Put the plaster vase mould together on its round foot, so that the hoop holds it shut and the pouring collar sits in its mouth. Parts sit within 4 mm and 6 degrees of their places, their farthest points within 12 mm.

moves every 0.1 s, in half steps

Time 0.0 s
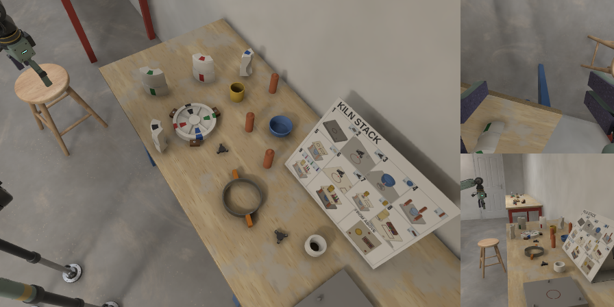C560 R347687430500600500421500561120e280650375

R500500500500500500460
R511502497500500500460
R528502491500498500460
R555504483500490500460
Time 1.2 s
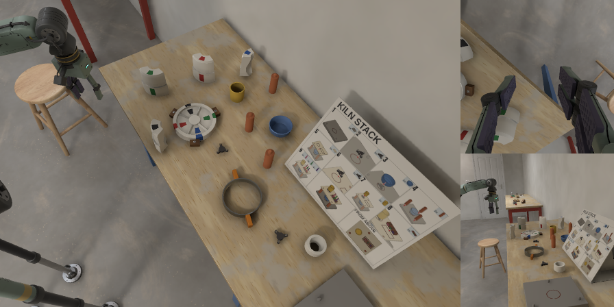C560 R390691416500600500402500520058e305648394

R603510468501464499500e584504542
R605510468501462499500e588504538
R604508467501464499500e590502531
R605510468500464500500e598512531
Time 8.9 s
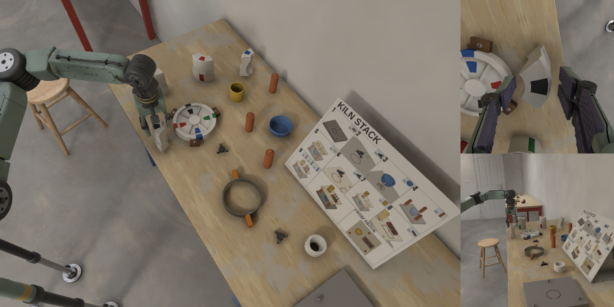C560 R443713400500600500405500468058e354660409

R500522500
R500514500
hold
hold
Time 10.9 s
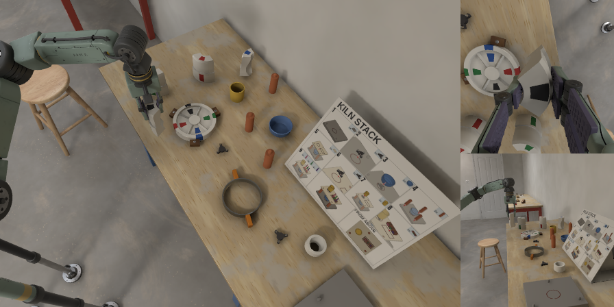C560 R443691400501600500405501468035e354650405

R500428500e512468484
R501446499e510476487
R500470500
R499484501
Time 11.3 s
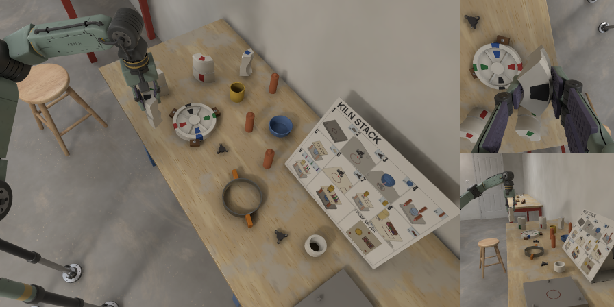C560 R443679400501600500405501468035e356645402

hold
hold
hold
B502500500
B509498500
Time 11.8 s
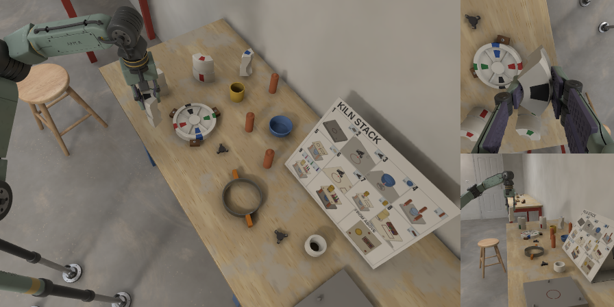C560 R443678400501600500405501468035e356644402

B520496500
B532494500
B541493500
R501500501499500501500 B549491500
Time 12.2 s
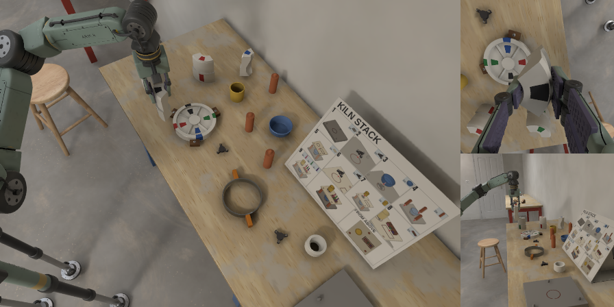C560 R450678406501600500405501468035e365644410

B556490500
B562489500
B566488500
B568487501
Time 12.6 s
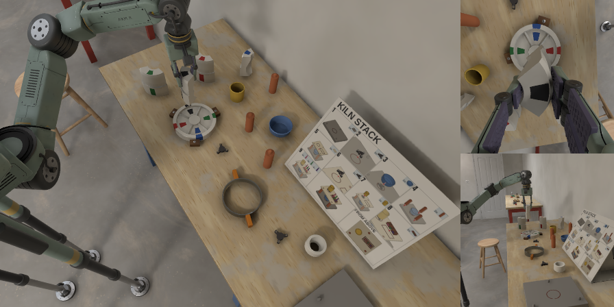C560 R471678425501600500405500468035e385644427

B568488501
B568488500
B565488500
B558489500
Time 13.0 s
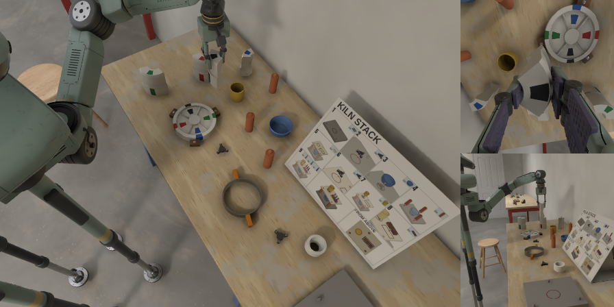C560 R493679445500600499405500467035e406644446

B552490500
R499498499 B544492500
B535494500
B525496500
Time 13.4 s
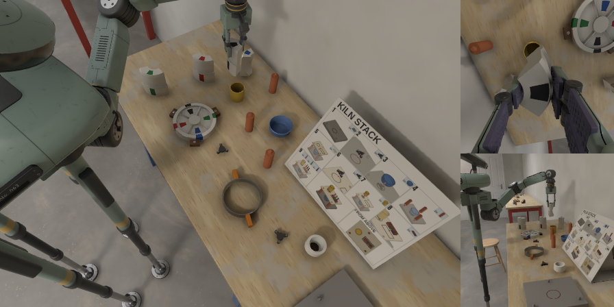C560 R507679456500600499405500467035e421644459

B514497500
hold
hold
hold
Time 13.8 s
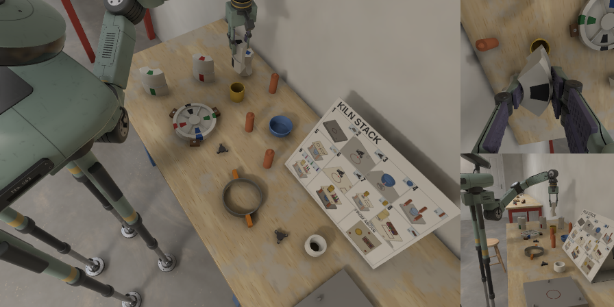C560 R510679460500600499405500467035e424644461

hold
hold
hold
hold
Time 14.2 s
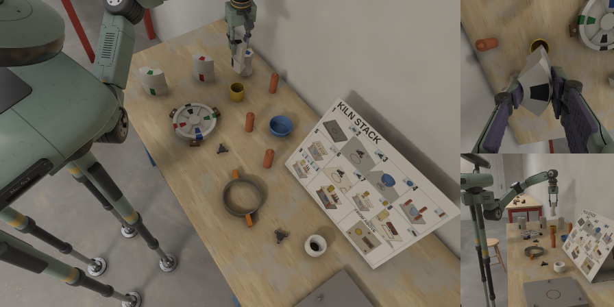C560 R510679460500600500405500467035e424644461

R484498490500508500500
R466498478500522500500
R447498466500548500500
R437498459500570500500
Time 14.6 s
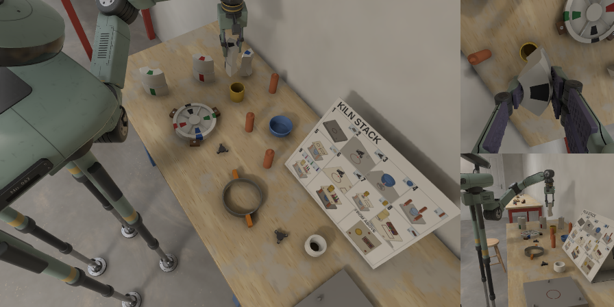C560 R502679454501600500400501491035e418646463

R431498456500582503500e451526514
R430498455500586503500e455526512
R428498453500588503500e448510502
R431500453499586501500e448508500
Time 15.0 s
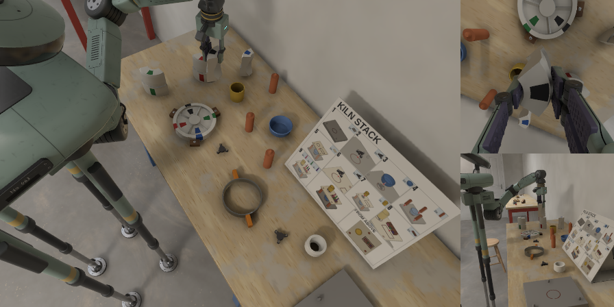C560 R488679445500600501413500550035e407651465

R430498455500586503500e442502494
R430502455501584501500e445506494
R428516453500572500500e435504490
R431534453499554501500e435510490
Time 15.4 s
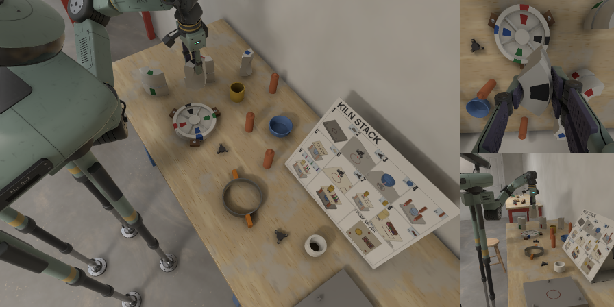C560 R473681436501600501453500588035e394652464

R443562462499532501500e432508484
R460584473e445516488
R479582488499502501500e466524498
R493564496e487526504
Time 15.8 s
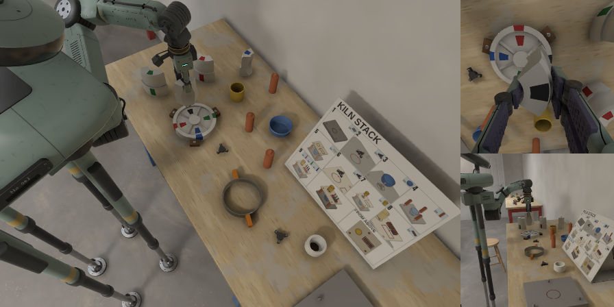C560 R466695431501600501462500592035e383655462

R499538499
R499518499
R500504500
hold
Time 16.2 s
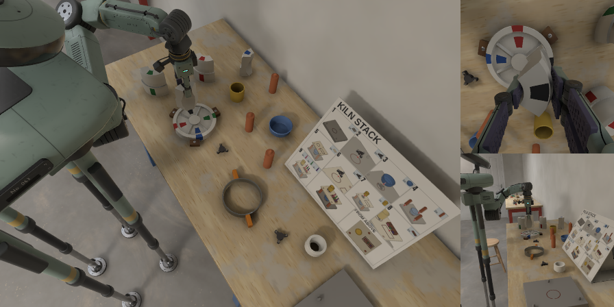C560 R465701431501600501461500592035e383658463

hold
hold
R503512500
R506526503
R506532503
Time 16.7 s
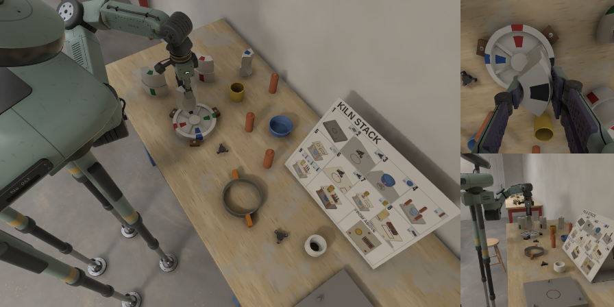C560 R466703431500600500461500592035e383659464

R504530501
R503526500
R500520500
R500514500
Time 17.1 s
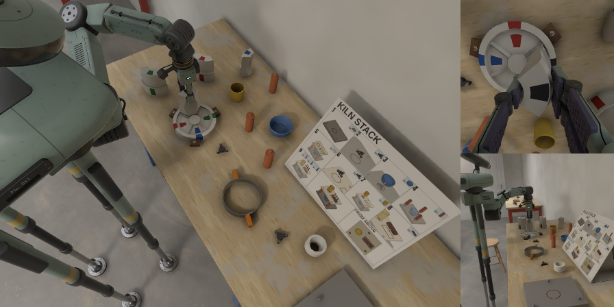C560 R467709431500600500461500592035e383662465

R500508500
R500504500
R500500500
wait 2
R500500500500498500515
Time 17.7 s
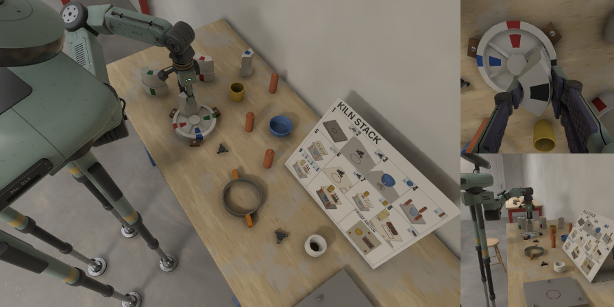C560 R467711431500600501461500592035e383663465

hold
R500500500500500500500
hold
hold
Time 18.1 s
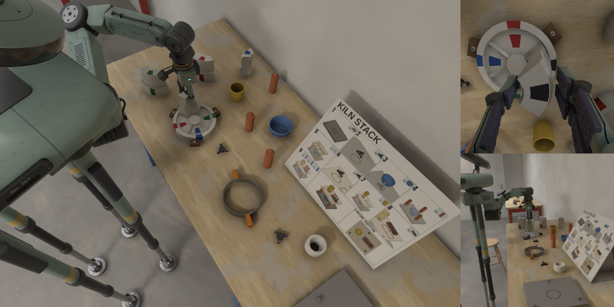C560 R467711431500600501461500592051e383663465

hold
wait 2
R500480500
R500460500
R506440506e508466491
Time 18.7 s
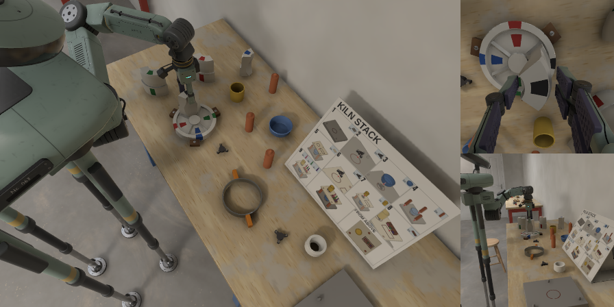C560 R467708431500600500461500592051e384661464

R516434515500498500507
R539444540500492500500
R559464565499484501500
R572482581499476501500e554480507
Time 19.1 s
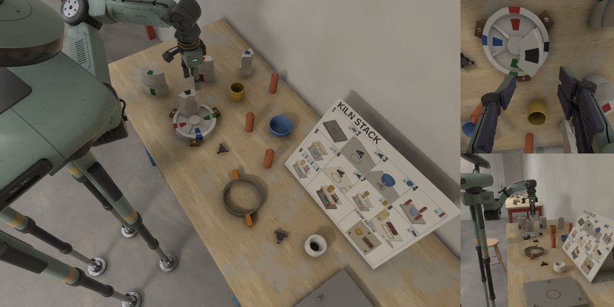C560 R474696439500600500456500590058e390655464

R577494585500472500500e558482506
R578500583503472500500e560488507
R579502585503472500500e568492507
R581502586501470499500e569494506
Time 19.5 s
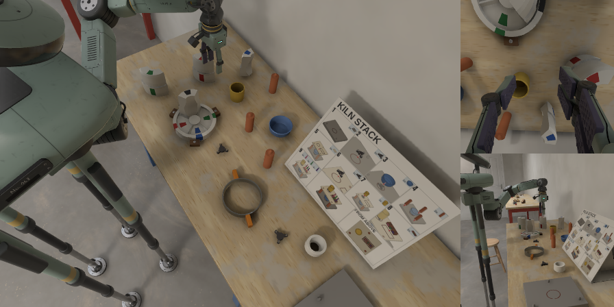C560 R490695456499600500439500579058e403652466

R577502585501470499500e571498504
R578502586501470499500e576500501
R579504585503472500500e582504498
R578512583503474500500e585510495
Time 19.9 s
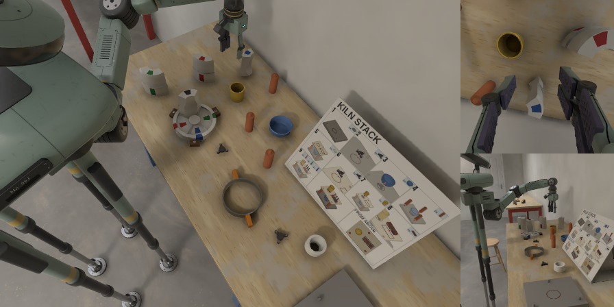C560 R505695472499600499425500566058e420652466

R574520579503476497500e582518496
R556532563503486497500e562520496
R539538543e542522499
R520532522503498500500
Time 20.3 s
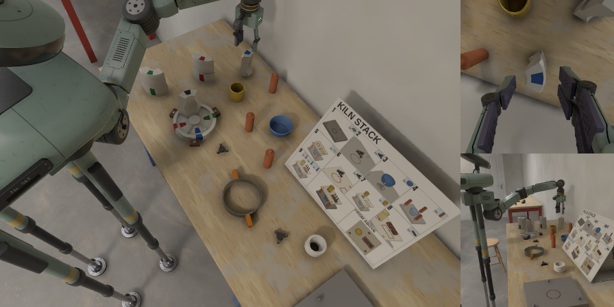C560 R519700487499600499417500556058e434656465

R507520507
R500510503
hold
hold
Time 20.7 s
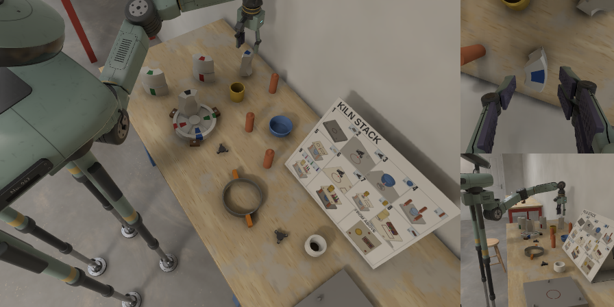C560 R520703488499600500417500555058e435658465

hold
R501514501
R504530501
R504542501499500499500
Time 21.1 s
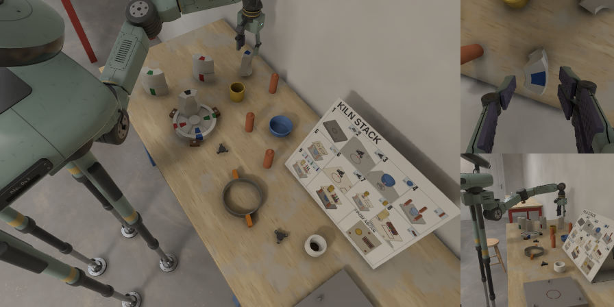C560 R520706488499600500417500555058e435659465

R501542501
R500540500
R500532500501500499487
R500522500e494504503
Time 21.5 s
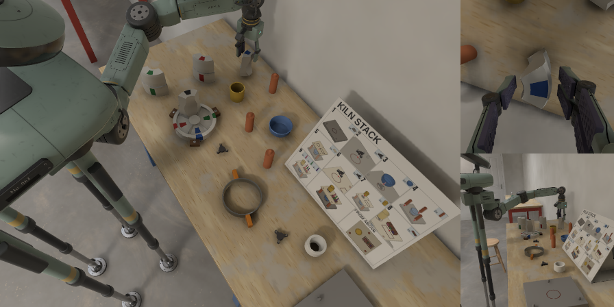C560 R521714488500600500417500555057e433664467

R500514500
hold
hold
R500500500500500500460
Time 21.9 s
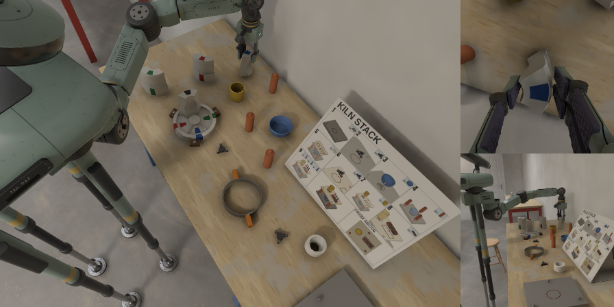C560 R521716488501600500417500555045e433664467

R500500500500500500460
R500500500500500500460
hold
hold
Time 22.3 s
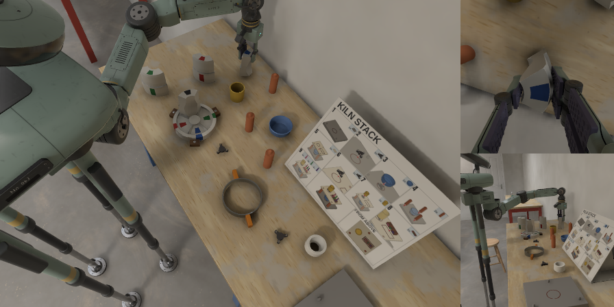C560 R521716488501600500417500555036e433664467

hold
hold
hold
R500484500
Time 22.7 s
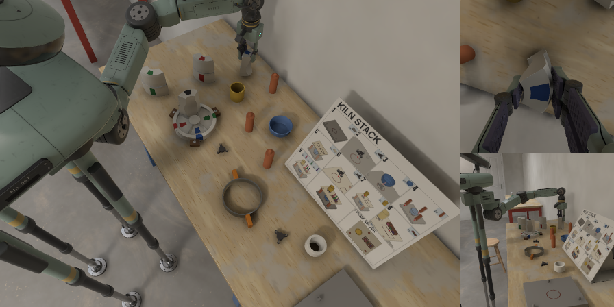C560 R521716488500600500417500555036e433664467

R500464500
R500430500
R501406499500504500500e514456483
R498392493500522500500e515448478
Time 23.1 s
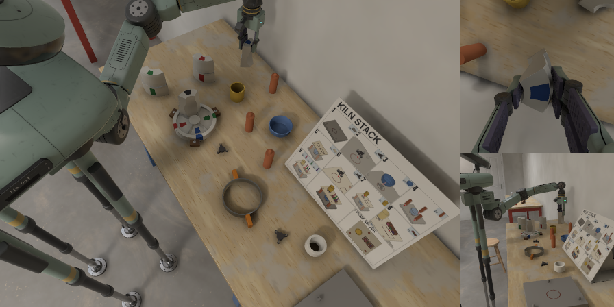C560 R521700488501600500418501557036e434659465

R493394487500544500500e509452479
R485412478501566501500e500466486
R482432469501580501500e489476492
R475450459500586500500e479484499
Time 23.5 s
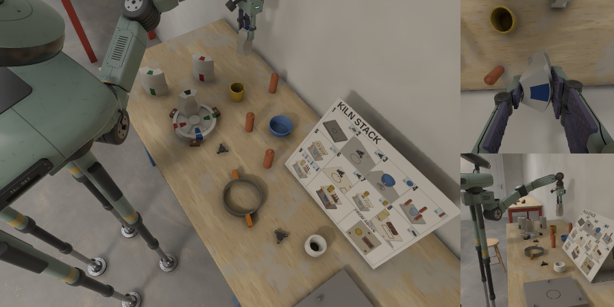C560 R518683483501600500455500589036e434651462

R471462452499586501500e470490502
R466472446500590500500e463496506
R465484441500590500500e463504509
R463494440499588501500e465512511
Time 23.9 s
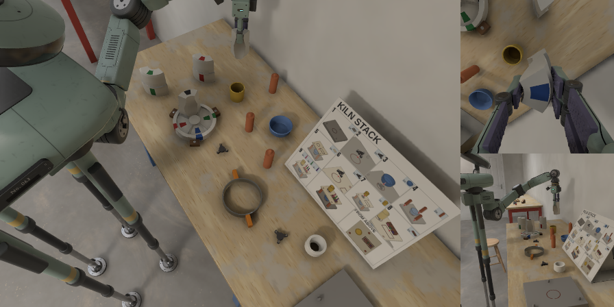C560 R511678471501600500519499598036e427650463

R463498440499588501500e469516512
R465500438499588501500e471516510
R465500438500590500500e466498504
R465500438499590501500e468496502
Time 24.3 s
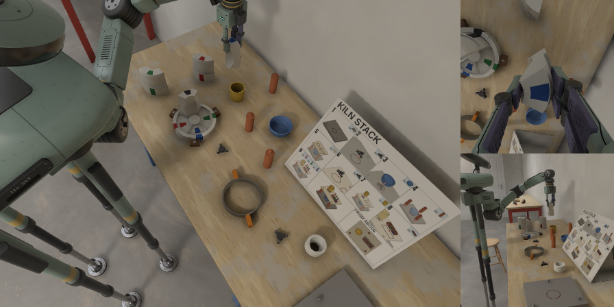C560 R503678459501600501574499568036e420651465

R463500440499588501500e473500502
R465500438499590501500e470498499
R465500438500590500500e476502502
R463498437500590500500e476496499
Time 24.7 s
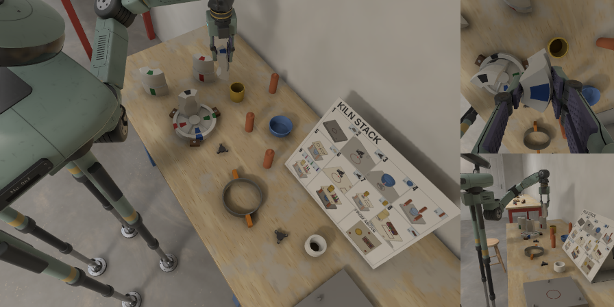C560 R496678447501600500599499517036e414651466

R463500440499588501500e480500500
R463500440499588501500e486502500
R465500438499588501500e486500500
R465500438499588501500e487498499
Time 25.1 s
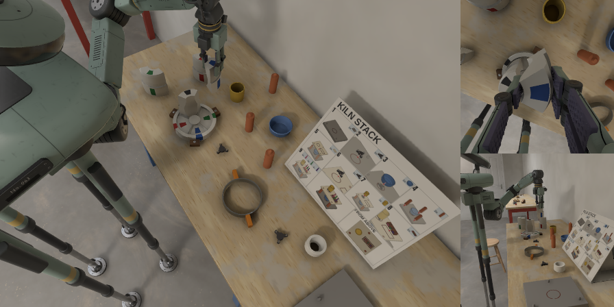C560 R487678433500600500585500448036e410651466

R465498438499590501500e489496497
R462498436499590501500e500508503
R460500434499584501500e497498500
R462510433499566501500e492496500
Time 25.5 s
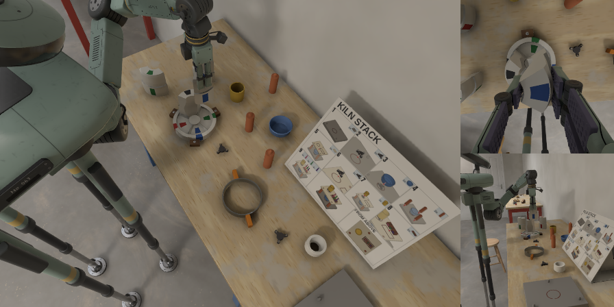C560 R479679420500600500539500408036e409651465

R465526438499540501500e494504503
R474560452497518500500e496526510
R484586471e495538514
R491588486499500501500e495538514
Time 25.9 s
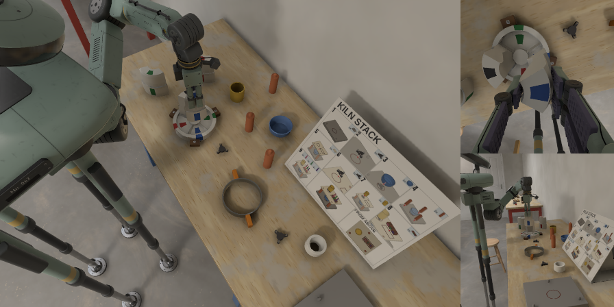C560 R474690411499600500527500404036e408655467

R497570494e497532511
R499544499e496522507
R500520500e497510503
hold
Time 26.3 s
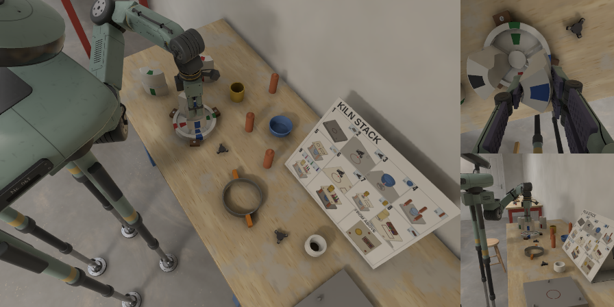C560 R474700411499600499527500404036e407659468

hold
hold
R499512504
R497528509
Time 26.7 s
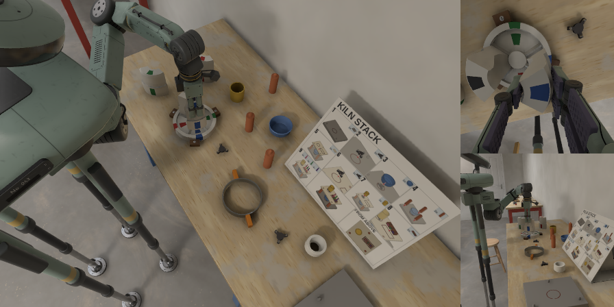C560 R474702411499600499527500404036e407660469

R497534509
R499532507
R500524503e494510503
R499520501e497506500
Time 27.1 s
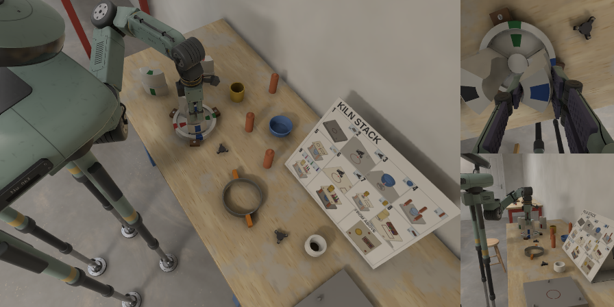C560 R473709412499600499527500404036e406664470

R499514501e497504500
R500510500e500504500
R500504500e500502500
hold
R500500500
